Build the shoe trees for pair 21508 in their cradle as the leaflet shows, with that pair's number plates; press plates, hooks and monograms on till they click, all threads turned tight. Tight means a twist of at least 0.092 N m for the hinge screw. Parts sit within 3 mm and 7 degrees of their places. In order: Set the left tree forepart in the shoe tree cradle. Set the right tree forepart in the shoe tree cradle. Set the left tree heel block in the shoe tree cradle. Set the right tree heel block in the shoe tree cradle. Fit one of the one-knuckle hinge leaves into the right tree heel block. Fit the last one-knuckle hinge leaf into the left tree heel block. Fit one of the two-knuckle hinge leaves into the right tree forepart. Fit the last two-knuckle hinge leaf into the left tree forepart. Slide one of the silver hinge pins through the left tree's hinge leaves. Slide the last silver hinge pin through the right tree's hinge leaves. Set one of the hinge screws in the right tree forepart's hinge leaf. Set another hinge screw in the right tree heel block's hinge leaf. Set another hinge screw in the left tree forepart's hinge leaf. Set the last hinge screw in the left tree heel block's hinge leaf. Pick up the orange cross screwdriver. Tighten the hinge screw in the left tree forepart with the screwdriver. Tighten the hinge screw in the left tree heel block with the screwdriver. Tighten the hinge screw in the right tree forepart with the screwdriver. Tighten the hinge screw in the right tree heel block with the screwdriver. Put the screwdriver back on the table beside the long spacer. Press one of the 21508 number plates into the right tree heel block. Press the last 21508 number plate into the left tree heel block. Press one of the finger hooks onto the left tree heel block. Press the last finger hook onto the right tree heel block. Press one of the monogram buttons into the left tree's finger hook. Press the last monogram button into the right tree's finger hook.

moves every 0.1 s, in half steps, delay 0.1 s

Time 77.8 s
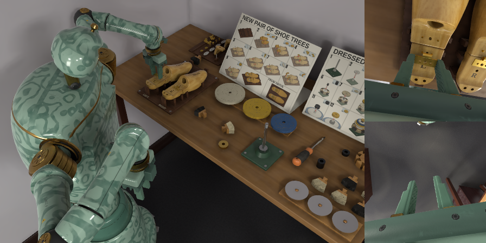C545 R461719398500600499533500595030e427681337 L453764588500600500571500430037e384694600

L504508504501498501500
L506510503
L506510503503498500500
L506508503
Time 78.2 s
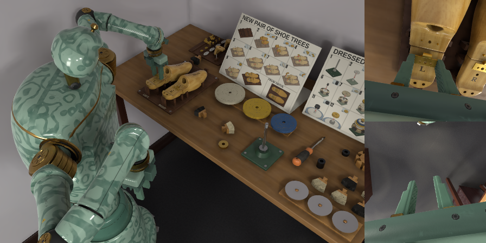C545 R461719398500600499533500595030e427681337 L454766589499600500572501431037e385694601

L503506503
hold
L501504501
L500508500
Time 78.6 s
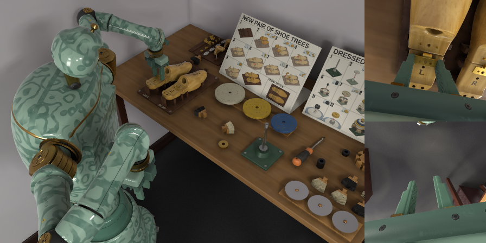C545 R461719398500600499533500595030e427681337 L455767589499600501572502431037e387695601

L500510500
L500510500
hold
L500500500
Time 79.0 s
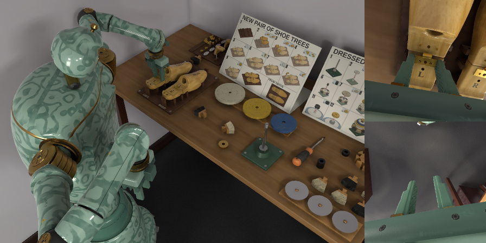C545 R461719398500600499533500595030e427681337 L455769589499600501572502431037e387695601

hold
hold
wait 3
L499500499500500500510
L499500499500500500509
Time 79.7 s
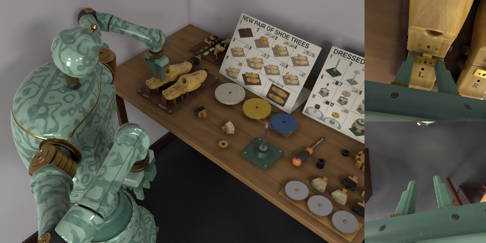C545 R461719398500600499533500595030e427681337 L455769589499600501572502431037e387695601

hold
hold
L499498501
L500480503
L503460506500498500496
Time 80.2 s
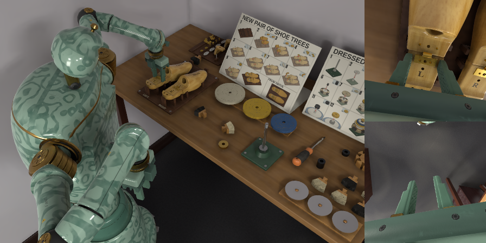C545 R461719398500600499533500595030e427681337 L455768589499600501572502431046e387695601

L511450517
L521452535500496500493
L530464551500494500500
L538476563500492500492e531504510
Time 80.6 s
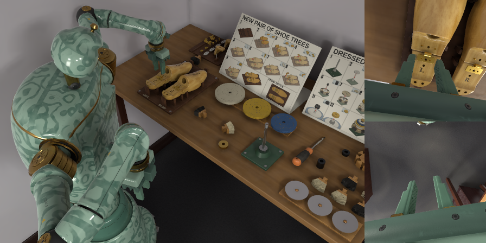C545 R461719398500600499533500595030e427681337 L457759593499600501574502432035e387692601

L545488576500490500500e542514513
L550496584499488499492e549518515
L553506587499488499500
L551514589500488500493
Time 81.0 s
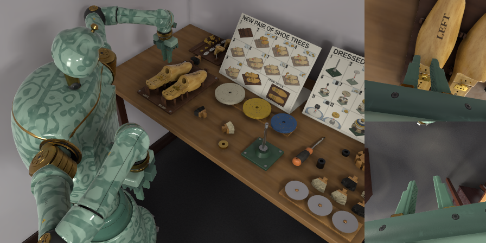C545 R461719398500600499533500595030e427681337 L466756608499600500578501438019e395694604

L551526586501488499500
L550536584501490499495
L546546580501490499500
L545552576503490500495
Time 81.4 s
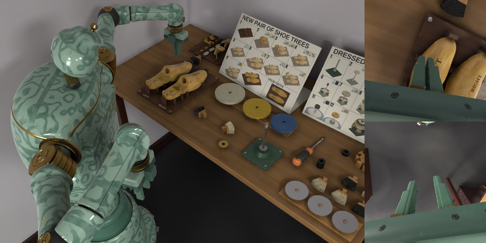C545 R461719398500600499533500595030e427681337 L477761627499600499583500444004e410697606

L538550565504492499500
L532542552503494497500
L517524531503496497500
L506508513
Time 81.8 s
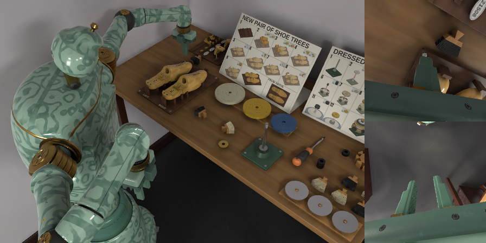C545 R461719398500600499533500595030e427681337 L485771640499600498586500450000e425701605

hold
hold
hold
B503505500
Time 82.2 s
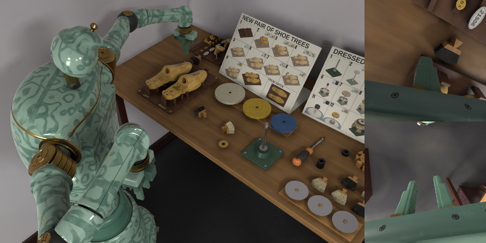C545 R461719398500600499533500595030e427681337 L486772642500600500587500450000e427702604

B508515500
B514526500
B520535500
B524542500
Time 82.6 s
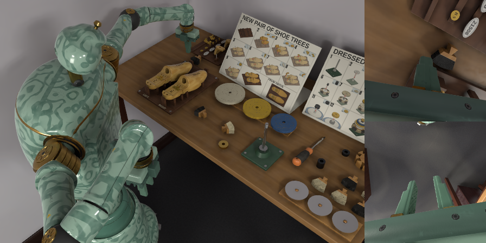C545 R464719403501600500533500595030e430681342 L490771647500600500587500450000e431702610

B526546500
B527548500
B526546501
B524542500
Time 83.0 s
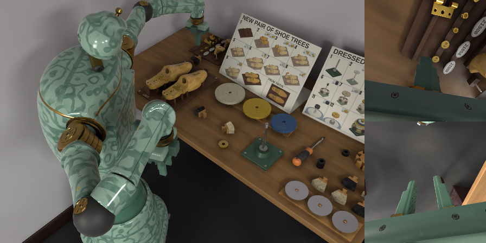C545 R477719421500600499533501595030e443681360 L503772665500600500587500450000e444702627

L499500499 B519534500
B514525500
B508513500
hold
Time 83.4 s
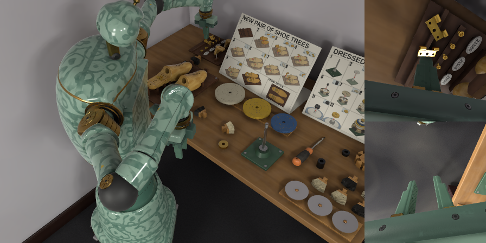C545 R488719435500600499533501595030e453681373 L513773679500600500587500450000e453702641

hold
hold
hold
hold
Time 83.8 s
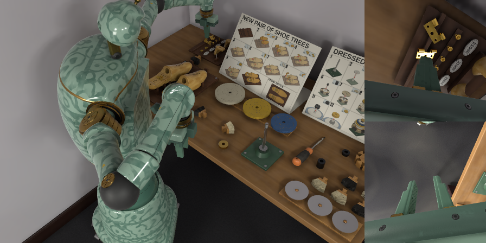C545 R488719435500600499533500595030e454681374 L513772679500600500587500450000e454702642

hold
hold
L499502499
L496506498
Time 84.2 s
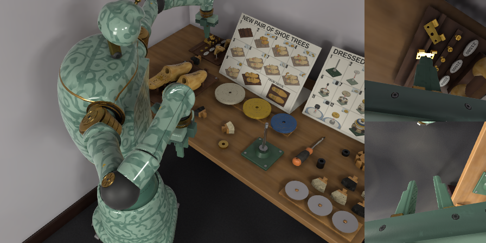C545 R488719436500600499533500595030e454681374 L513772679500600500587500450000e454702642

L494508497
L493508495
L493510495
L494510497
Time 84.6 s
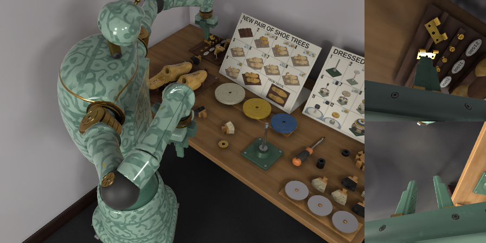C545 R488719436500600499533500595030e454681374 L513774679500600500587500450000e453701642

L494510497
L494508497
L494510497
L497510500
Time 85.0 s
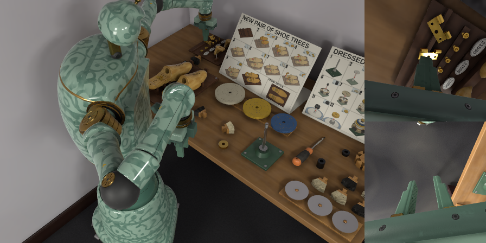C545 R488719436500600499533500595030e454681374 L512776678500600500587500450000e452701642

L499510501
L500510500
L500512500
L500512500
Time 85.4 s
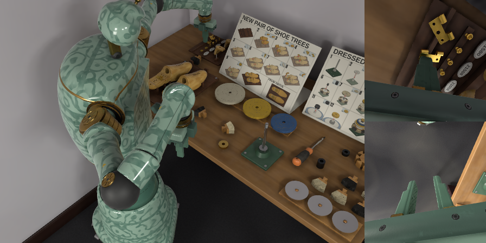C545 R488719436500600499533500595030e454681374 L511778678500600500587500450000e453702642

L500500500
hold
hold
hold
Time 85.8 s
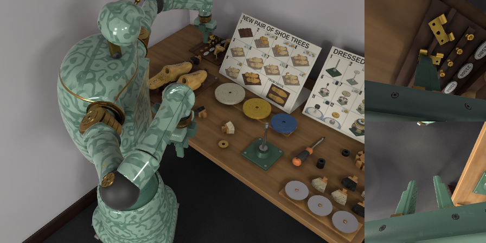C545 R488719436500600499533501595030e454681374 L511779678500600500587500450000e453702642

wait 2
L497500503
L494500505
L493500507
L493498507
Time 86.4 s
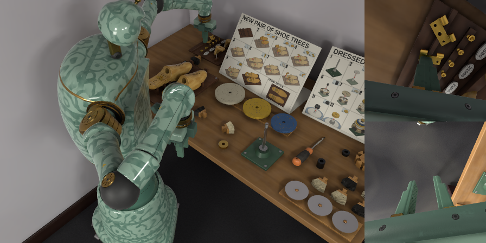C545 R488719436500600499533500595030e454681374 L511779679500600500587500450000e453702642

L494492505
L497486503500500500528
L504476502
L511470503500500500540
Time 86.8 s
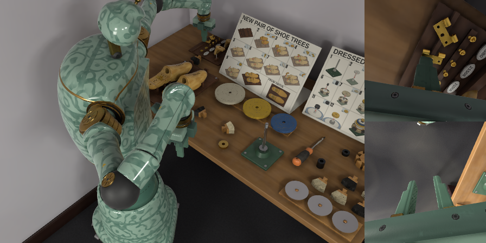C545 R488719436500600499533501595030e454681374 L510777680500600500587500450013e452702642

L513468505500500500523
L511474503
L506484500
hold
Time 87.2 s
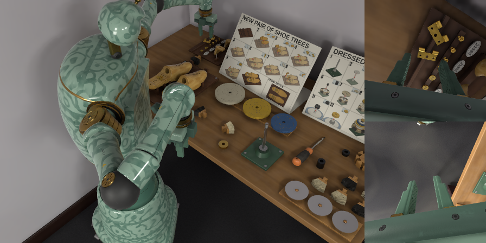C545 R488719436500600499533501595030e454681374 L512771680500600500587500450050e453701642

hold
hold
L503518500500500500494
L506536497500502500500
L506542497
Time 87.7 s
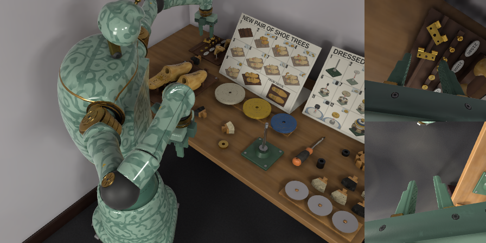C545 R488719436500600499533500595030e454681374 L513772680500600500587500450044e454702642

L500538500
L497522500
hold
hold
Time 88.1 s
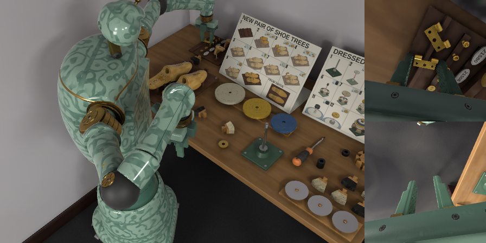C545 R488719436500600499533500595030e454681374 L513780680499600500586500449044e457703641

L500498500
L500500500500500500483
hold
hold
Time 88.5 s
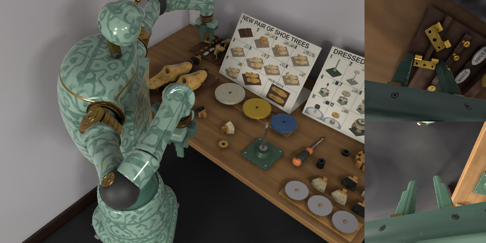C545 R488719436500600499533500595030e454681374 L513780680500600500586500449037e457703641

L500498500
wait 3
L500478500
L500458500
L497466500
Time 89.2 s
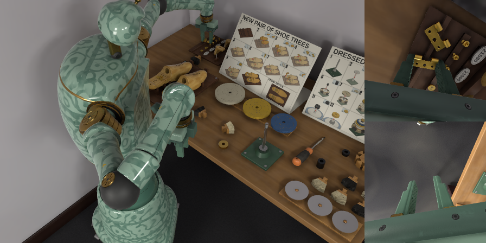C545 R488719436500600499533501595030e454681374 L513778680500600500586500449038e456703641

hold
hold
hold
hold
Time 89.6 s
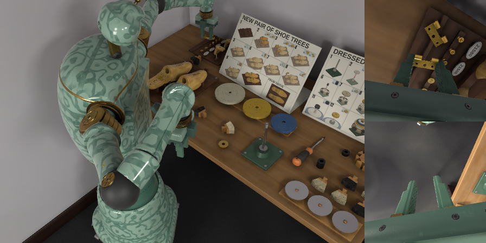C545 R488719436500600499533501595030e454681374 L513774680500600500586500449038e455702642

B499500500
L500498500 B493496500
B482489500
B469483500
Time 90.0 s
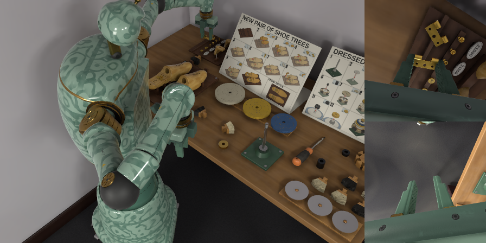C545 R488719436500600499533501595030e453681374 L513775680499600500586501449038e454702641

B461479500
B457476499
B459477499
B467481500
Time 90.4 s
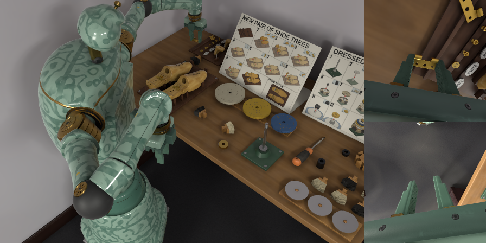C545 R471719429500600499533501595030e437681367 L496774673500600500586500449038e438702634

B478488500
B489495500
hold
hold
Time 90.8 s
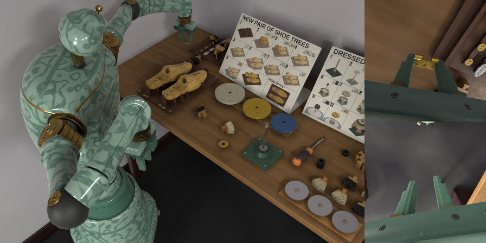C545 R460719424501600500533500594030e426681363 L485774668500600500586500449038e428702630

hold
hold
hold
hold
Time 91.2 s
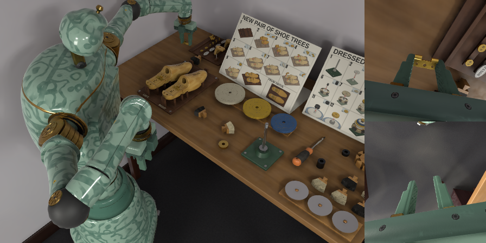C545 R460719424500600499533500594030e426681363 L486774668500600500586500449038e428702630

L500492479500480500500
L496482455500460500500
L494476437500444500500
L494474427499434501500
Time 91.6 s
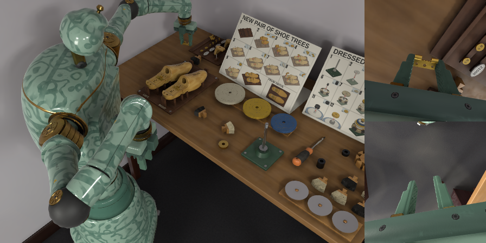C545 R460719424500600499533501594030e426681363 L486773664500600500592500462038e424701631

L497474422499430501500
L495474420499430501500
L494472419497428500500
L494472419497428500500
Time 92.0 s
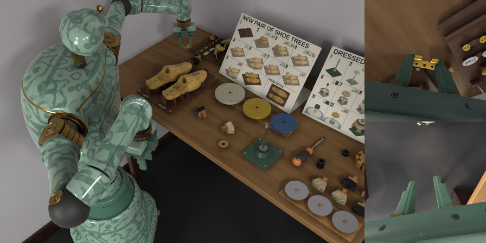C545 R460719424500600499533501594030e426681363 L485767648500600501600500510038e417697632

L495474420497428503500
L495474420497428503500
L494476422499430501500
L494478419499428501500e500500500
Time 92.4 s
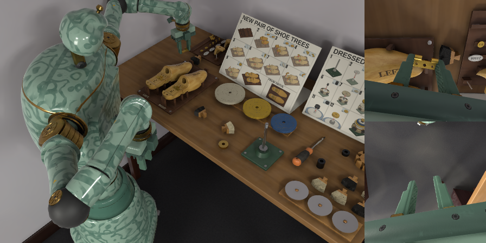C545 R460719424500600499533501594030e426681363 L484762632500600500581500558038e413695632

L494482419499428501500
L497484419499428501500
L494488419499430501500
L494488419497430500500
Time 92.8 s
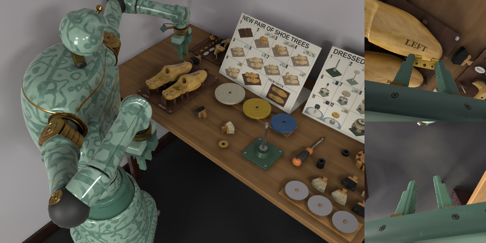C545 R460719424500600499533501594030e426681363 L483758615500600501541500591038e414694632

L494490419497428500500
L495494420499428501500
L497498419499428501500
L497498419499430501500
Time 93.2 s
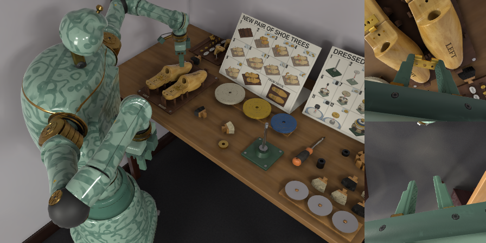C545 R460719424500600499533501594030e426681363 L482756598500600500490500600038e419695631

L495498423499432501500
L495500429499434501500
L496508442497446500500
L496518457497460500500
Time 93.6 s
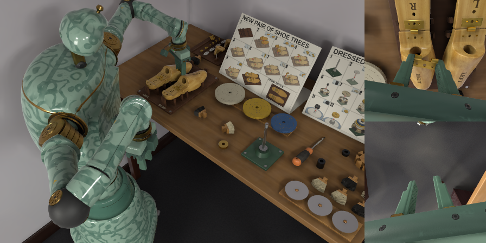C545 R460719424500600499533501594030e426681363 L481756582499600500444499583038e428700630

L497532476500478500500
L499538490500492500500
L500528497
hold
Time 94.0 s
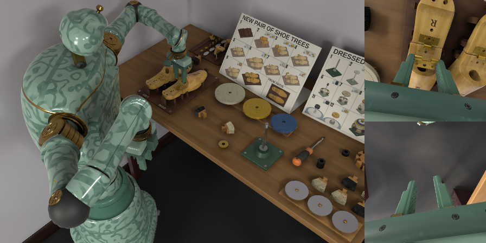C545 R460719424500600499533500594030e426681363 L481762576499600500429499571038e432703629

hold
hold
L497500500
L494504497
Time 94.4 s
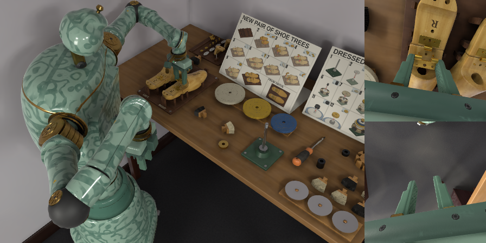C545 R460719424500600499533500594030e426681363 L481763576499600500430500571038e432703629

L493508495500498500500
L495508494
L495508494
L493508495
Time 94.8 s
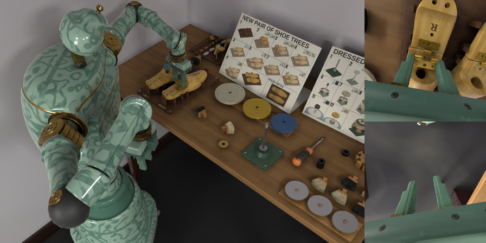C545 R460719424500600499533500594030e426681363 L480765575499600500429500570038e432704629

L493506495499498501500
L494504497
L499504499500500500500
L500506500
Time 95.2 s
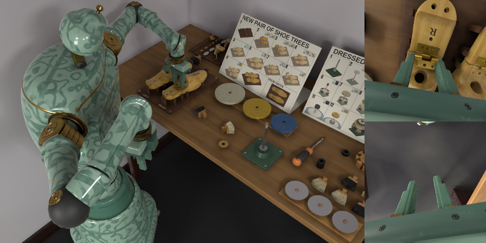C545 R460719424500600499533500594030e426681363 L479766574499600499428500570038e432704629

L500508500
L500510500
L499512501
hold
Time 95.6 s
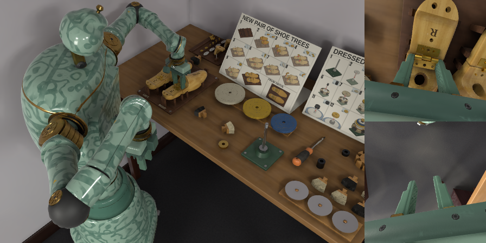C545 R460719424500600499533500594030e426681363 L479768574499600499429500570038e433705629

L500500500
L499498499
hold
hold
